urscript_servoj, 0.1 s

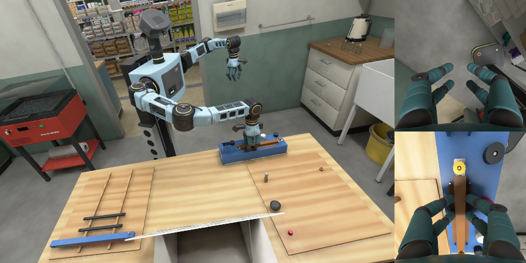R joints 80 20 -88 64 -98 84 105, 571 -113 81, 0 0 -100, -50 87 0, 18, tips 19 -17 131, 19 17 131, -19 17 131, -19 -17 131. L joints 94 87 -80 125 -82 101 -65, 363 341 233, 0 0 -100, -26 -97 0, 24, tips 18 20 131, 19 -20 131, -19 -19 131, -19 20 131. Torso joints 716. Base. Camera 721 -883 770, -40 70 -60, 90 40 -14
servoj([1.3943, 0.3515, -1.5439, 1.1187, -1.7057, 1.4697, 1.8240]) # right
rq_move(214) # right
set_thumb([0.019, -0.017, 0.131]) # right
set_index([0.019, 0.017, 0.131]) # right
set_middle([-0.019, 0.017, 0.131]) # right
set_ring([-0.019, -0.017, 0.131]) # right
servoj([1.6408, 1.5122, -1.4000, 2.1894, -1.4247, 1.7623, -1.1410]) # left
rq_move(201) # left
set_thumb([0.018, 0.020, 0.131]) # left
set_index([0.019, -0.020, 0.131]) # left
set_middle([-0.019, -0.019, 0.131]) # left
set_ring([-0.019, 0.020, 0.131]) # left
set_torso([0.716])
set_base([0.000, 0.000, 0.0000])

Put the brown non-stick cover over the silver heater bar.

servoj([1.4015, 0.3530, -1.5410, 1.1238, -1.7024, 1.4787, 1.8270]) # right
rq_move(200) # right
set_thumb([0.019, -0.020, 0.131]) # right
set_index([0.019, 0.020, 0.131]) # right
set_middle([-0.019, 0.020, 0.131]) # right
set_ring([-0.019, -0.020, 0.131]) # right
rq_move(202) # left
set_ring([-0.019, 0.019, 0.131]) # left
set_base([0.000, 0.000, 0.0002])
